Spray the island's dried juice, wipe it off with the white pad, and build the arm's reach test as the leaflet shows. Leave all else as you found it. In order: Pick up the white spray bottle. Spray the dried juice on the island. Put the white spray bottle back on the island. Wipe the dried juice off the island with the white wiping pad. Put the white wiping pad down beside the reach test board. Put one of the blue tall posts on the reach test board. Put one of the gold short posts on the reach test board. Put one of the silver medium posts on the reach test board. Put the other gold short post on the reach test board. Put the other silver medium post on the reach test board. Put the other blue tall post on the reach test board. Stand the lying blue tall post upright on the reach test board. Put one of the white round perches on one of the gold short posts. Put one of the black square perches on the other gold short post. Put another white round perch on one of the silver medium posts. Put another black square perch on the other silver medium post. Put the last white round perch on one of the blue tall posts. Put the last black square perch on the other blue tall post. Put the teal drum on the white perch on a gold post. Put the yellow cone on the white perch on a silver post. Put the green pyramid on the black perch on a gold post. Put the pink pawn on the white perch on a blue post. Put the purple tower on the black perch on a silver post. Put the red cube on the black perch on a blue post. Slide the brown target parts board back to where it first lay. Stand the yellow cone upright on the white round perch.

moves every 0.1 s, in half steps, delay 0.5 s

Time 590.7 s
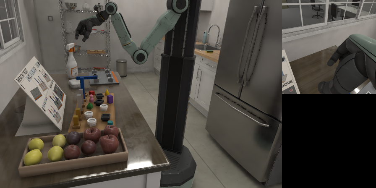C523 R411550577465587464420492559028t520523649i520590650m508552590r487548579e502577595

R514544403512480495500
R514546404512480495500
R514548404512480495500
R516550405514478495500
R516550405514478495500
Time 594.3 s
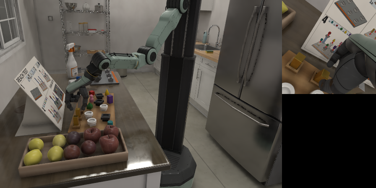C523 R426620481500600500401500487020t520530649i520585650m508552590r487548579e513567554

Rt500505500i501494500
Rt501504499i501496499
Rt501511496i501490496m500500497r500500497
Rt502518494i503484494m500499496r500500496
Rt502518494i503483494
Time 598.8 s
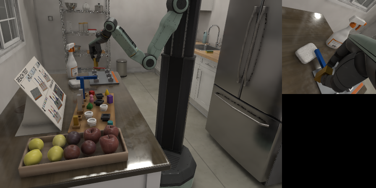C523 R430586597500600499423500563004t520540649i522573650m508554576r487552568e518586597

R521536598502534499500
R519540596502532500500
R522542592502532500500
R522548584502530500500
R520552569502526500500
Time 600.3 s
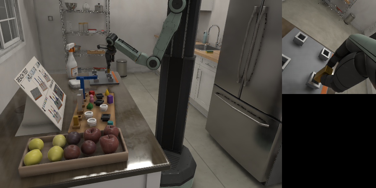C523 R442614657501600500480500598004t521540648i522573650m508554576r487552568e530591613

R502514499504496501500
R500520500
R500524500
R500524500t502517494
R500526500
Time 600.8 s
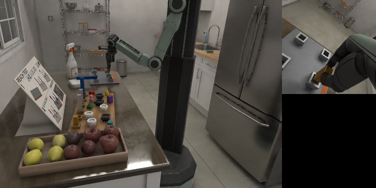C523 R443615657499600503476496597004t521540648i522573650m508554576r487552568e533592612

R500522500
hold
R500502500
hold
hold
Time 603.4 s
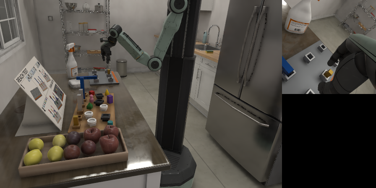C523 R440594629498600504445495583029t519523649i520590650m508552589r487549579e530591607

R488486394498470500500
R488488394498470500500
R489490396499470498500
R487492396497472497500
R487496396496472499500
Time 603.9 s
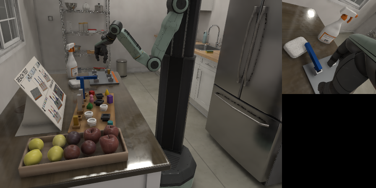C523 R437588600498600503422496563029t519523649i520590650m508552590r487549580e526590599

R487496396498472500500
R488498394498474500500
R488502394496476499500
R487506396498476500500
R487508396498476501500
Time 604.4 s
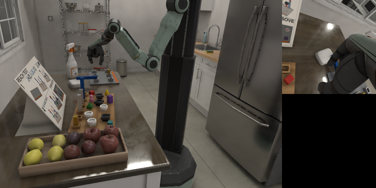C523 R433585571499600502408498539029t519523649i520590650m508552590r487549580e521586590

R487510396498476501500
R487514396498478500500
R487520398496478499500
R487526398496480501500
R488532402498482501500
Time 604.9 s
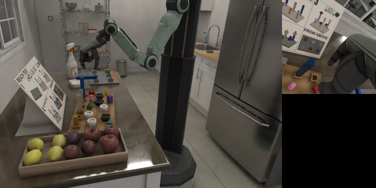C523 R429585542500600502401499516029t519523649i520590650m508552590r487549580e517582579

R489542413498482500500
R489552427498486501500
R492552457498492501500
R498546483
R500528498
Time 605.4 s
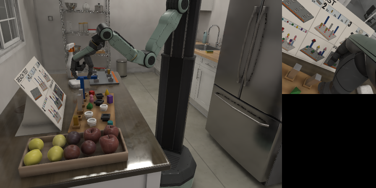C523 R426591513500600501400500495029t519523649i520590650m508552590r487549580e513576568

hold
hold
hold
R498512500t500502500i500498500
R498524500t500505500i500494500
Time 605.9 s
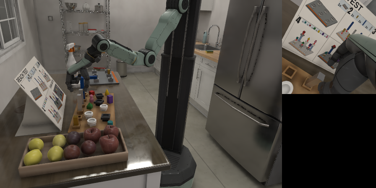C523 R424603499501600501401501486029t519523649i520590650m508552590r487549580e512572563

R500528500
R500528500498502501500t500504500i500494500
R500526500t500504500i501494500
R500524500i501494500
R500514500t500504500i501494500
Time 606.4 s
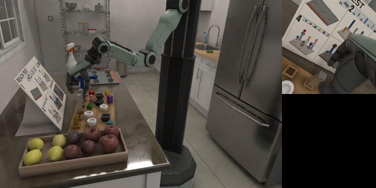C523 R424605499500600500401500486028t519524649i520589650m508552590r487549580e513573564

Rt500504500i500494500
Rt500504500i500494500
Rt500504500i501494500
Rt500505500i501494500
Rt500505500i501494500
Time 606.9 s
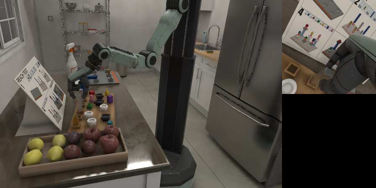C523 R424612499500600499401500487016t520530649i521579650m508552590r487549580e515575565

Rt500503499i500496498
Rt500509497i501490496m500500497r500500497
Rt501516495i502484494m500499496r500500496
R500500500t502518495i503483494
Rt502518495i503483494m500500496r500500497
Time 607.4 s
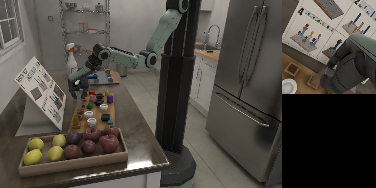C523 R424612499500600499401500487008t520535649i522571651m508552590r487549580e515575565

Rm500500496r500500497
R500496502i503483494m500500496r500500497
R500474500m500500496r500500497
R500448500m500500496r500501497
R497420505
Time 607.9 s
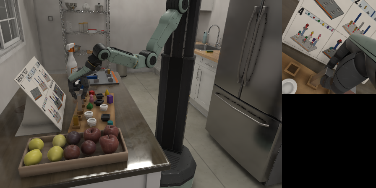C523 R424613499500600499401500487005t519536648i522569650m508552586r487549576e515575565

R493402513m500501497r500501497
R482402529500504500500
R471412550502508499500
R462426569502512499500t503518495m500501498r500502498
R459440582500514498500
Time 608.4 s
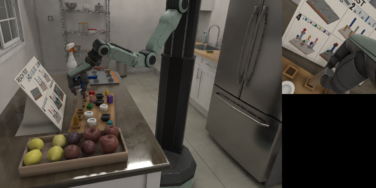C523 R424605500500600499401499487005t519536648i522569650m508552579r487549571e514574564

R459452591500516500500
R461462595500518500500
R465470598500520498500
R469476599502522499500
R473482600502524500500
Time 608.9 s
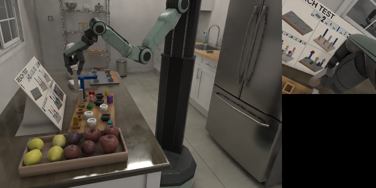C523 R416581513499600499400499494006t519536648i522570650m508554576r487551568e506569564

R476488603502524500500
R479492606502526500500
R481496607500528500500
R487500608500528500500
R491502609502530499500
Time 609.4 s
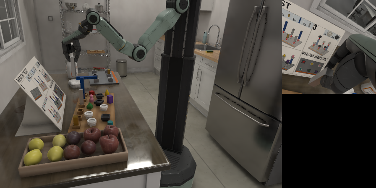C523 R407572540500600499401500513006t519536648i522570650m508554575r487552567e498567572

R493506608502532499500
R498508607502532500500
R502510606502532500500
R504512606502534500500
R509518605500534498500
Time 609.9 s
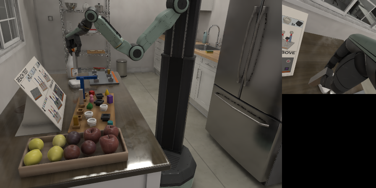C523 R402571570499600499408500539006t519536648i522570650m508554575r487552567e495569583

R513522604500536498500
R517524603502538500500
R520524602502536500500t504518495
R523528599502536499500
R526534595502536499500
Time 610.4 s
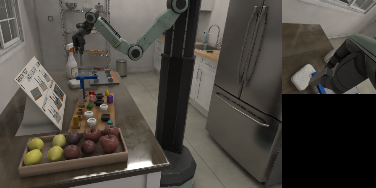C523 R402574600499600499425500566006t519536648i522570650m508554575r487552567e494571594

R530540592502536500500
R531546588502536500500
R532556578500532498500
R528562561500524500500
R516562533502514500500
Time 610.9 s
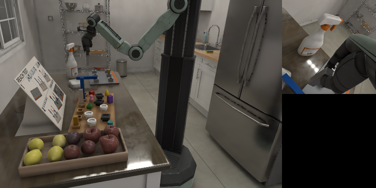C523 R408582629500600499452500588006t520536649i522570650m508554575r487552567e496573605

R506550510
R502526500
R500506498
hold
hold
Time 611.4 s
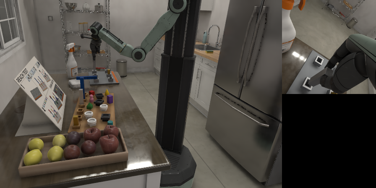C523 R416597650500600499479501598006t520536649i522570650m508554575r487552567e502578613

R500502502
R500506502
R500506502502498499500
R500506500
R500514500500498500500
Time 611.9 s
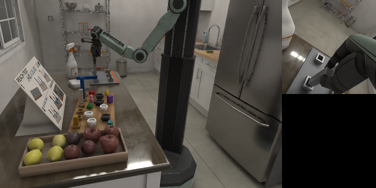C523 R416602650500600500480500598006t520536649i522570650m508554575r487552567e505579613

R500520500
R500524500
R500524498
R500522500
R500518500
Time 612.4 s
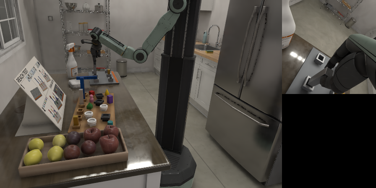C523 R416604651501600501479499598006t520536649i522570650m508554575r487552567e505580613

R502512500
hold
R500500498
hold
hold
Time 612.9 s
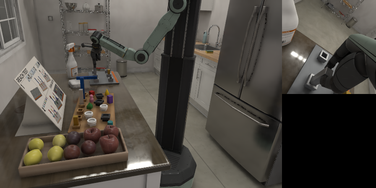C523 R416611651501600501479499598006t520536649i522570650m508554575r487552567e507581613

hold
Rt501509498i501491498
R500502500t499500500i500499500
Rt500499500i500501500
hold
Rt501500500
R500496500t501499500i500501500
R500474500t500495499i499505499m500500501r500500501
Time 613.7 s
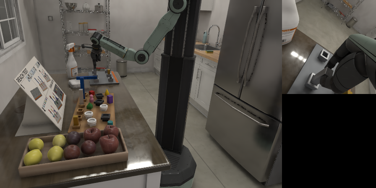C523 R416612650500600501479499598008t520535649i522571651m508554575r487552567e508581613

R500450500t499491500i498512499m500500502r500498505
R500434494500498500500t499490500i498513499m500499508r500498506
R498430483500494500500t500490500i499512500m500497508r500499506
R493436455500486500500t500494500i499507500m500498509r500499506
R486444426498478501500t500498500m500500507r500499506
R485458405496474501500t500501500r500499504
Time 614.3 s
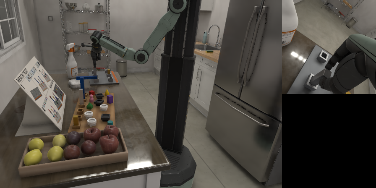C523 R416608650500600501479499598013t520532648i521574650m508554576r487552568e507581613

R489470398496472501500r500499502
R490476394496470501500
R491480397495472503500r500500501
R492484395495472503500
R494488393496470501500
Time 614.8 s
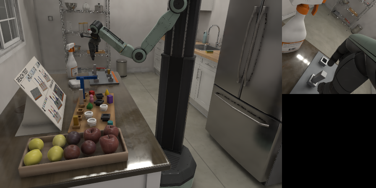C523 R413591638499600500466500594030t520521649i519589650m508552588r487549578e503578610

R496490392495470503500
R496494392493472502500
R500496393494474500500
R500496393495474503500
R503500391495472503500
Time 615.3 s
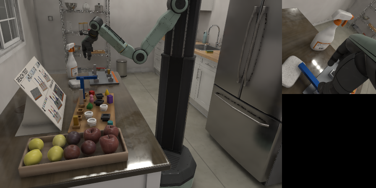C523 R411585608498600496441502581029t520522648i519589650m508552589r487549580e502578600

R505502390495472503500
R505502392495474503500
R507506392496474501500
R508508393496476501500
R510508393495476503500
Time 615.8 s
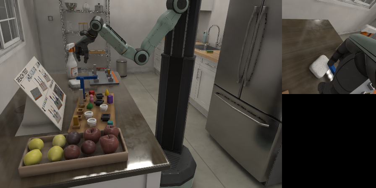C523 R410584578497600492422503562029t520522648i519589650m508552589r487549580e504577590

R512510394495476503500
R512512394495476503500
R514514394495478503500
R516516395496478501500
R516516395496478501500
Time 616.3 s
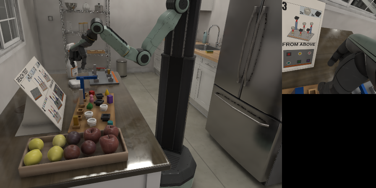C523 R412585547498599488409503541029t520522648i519589650m508552589r487549580e505575579

R518518397495480503500
R522524398495480503500
R522524398495480503500
R521528400496482501500
R523532399496482501500
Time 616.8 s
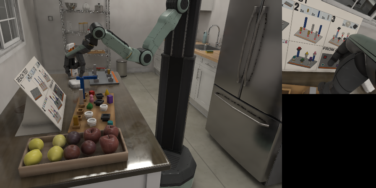C523 R416589517500599485402503520029t520522648i519589650m508552589r487549580e508573570

R527536402495482503500
R528540406495484503500
R526550414495486503500
R523558425498488501500
R516558454498492501500
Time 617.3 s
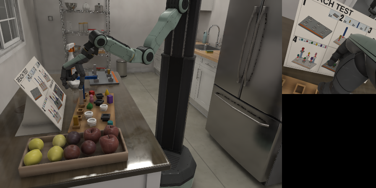C523 R421596488502599483400502501029t520522648i519589650m508552589r487549580e509568559

R507548481
R500530498
hold
hold
hold
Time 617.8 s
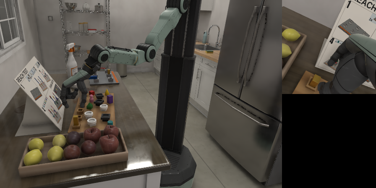C523 R429610464503598482401501486029t520522648i519589650m508552589r487549580e511562549

R500512500t500501500i500499500
R500524500500502500500t499505500i500496500
R500528500
R500526500t500504500i500496500
R500526500t500504500i500496500
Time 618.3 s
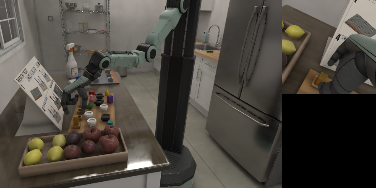C523 R429615463503598480401500486029t520522648i519589650m508552589r487549580e512562549

R502524500i500496500
R500512500t500504500i500496500
Rt500504500i500496500
Rt500504500i500496500
Rt500504500i500496500
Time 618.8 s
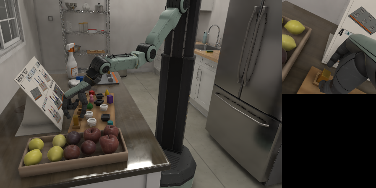C523 R429621463503598481401500487022t519527649i520585650m508552589r487549580e512562548

R500500502t500504500i500496500
Rt500504500i501496500
Rt500504500i501496500
R500500500t500504500i501496500
Rt500501500i500496500
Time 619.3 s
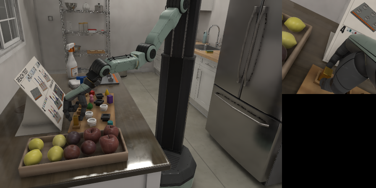C523 R429624463503598480401500487013t519533649i520579650m508552589r487549580e511562548

Rt500503499i500497499
Rt501510497i501491497m500500497r500500497
Rt501517495i502486495m500500496r500500496
R500496500t502517495i503485495
R500474500t502517495i503484495m500500496r500500497
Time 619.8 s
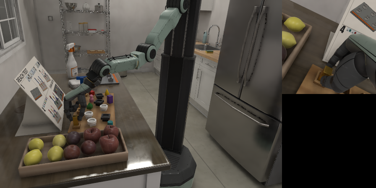C523 R429624463503598480401500487006t520538649i521574650m508552589r487549580e511562548

R500450502m500500496r500500497
R502432517500502500500m500500496r500500497
R503428538500506500500m500500496r500500497
R504436559500510500500m500500496r500501497
R505450578500510498500
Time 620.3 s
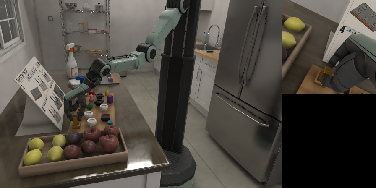C523 R429623463503598481401500487004t519539648i522573650m508552585r487549576e511562548

R508460591500512498500m500501497r500501497
R510466599502516499500
R510470606502518499500
R510474606502518499500t503517495m500501499r500502498
R512480608502520499500
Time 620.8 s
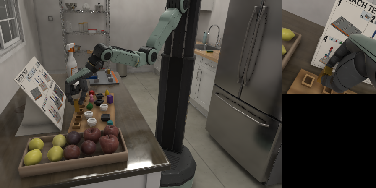C523 R429605473501598480400499492004t519539648i522573650m508552579r487549571e514567553

R511484610500522498500
R511486610500522498500
R511488610502524499500
R511490610502524499500
R512492608502524499500
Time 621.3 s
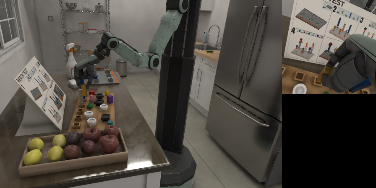C523 R432596501498598479400499508005t519539648i522573650m508554576r487551568e519578567

R511494610502526499500
R513496611502528499500
R513498613502530499500
R513500613502530499500
R513502611502532499500
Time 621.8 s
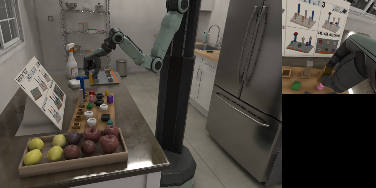C523 R436593531494598479405500530005t519539648i522573650m508554576r487552567e526586580

R514504609502532499500
R515506611502534499500
R515508611502534499500
R516510609502536499500
R516512609502536499500
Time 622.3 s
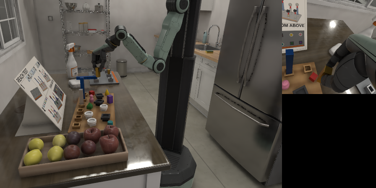C523 R440592562489598482416501554005t519539648i522573650m508554576r487552567e532590591

R516516607502536500500
R516520607502538500500
R516526607502538499500
R515534605502538499500
R514546592502536499500
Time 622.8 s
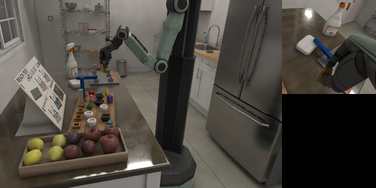C523 R444594593485598486438501578005t519539648i522573650m508554576r487552567e537593599

R511556577502530499500
R508558549502520500500t504517495
R505554522
R501538504
hold
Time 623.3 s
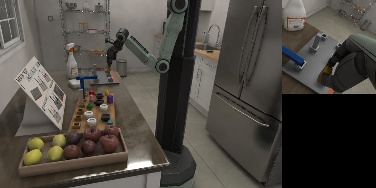C523 R449601622481598492468502595005t519539648i522573650m508554576r487552567e543594605

R500502500
hold
hold
R502502500502500500500
R500504498506498500500
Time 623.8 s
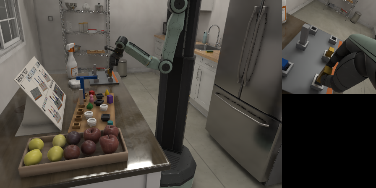C523 R450614631481598495480501598005t520539648i522573650m508554576r487552567e549595607

R501506496506498500500
R501506496506498501500
R500512498504498501500
R502520500
R502524500
R500524500
